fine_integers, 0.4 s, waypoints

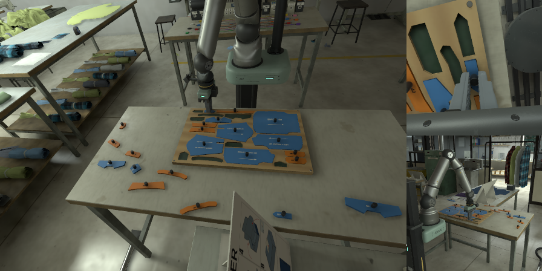R 372 -158 34, 0 0 -100, -99 13 0, 11. Base. Camera 1103 19 616, -68 -21 -71, -18 98 -12
37163,-15829,3358,-20720,23613,-27,1062,0,0,0

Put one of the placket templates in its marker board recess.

37164,-15829,3258,-20723,23615,-39,3262,0,7,0
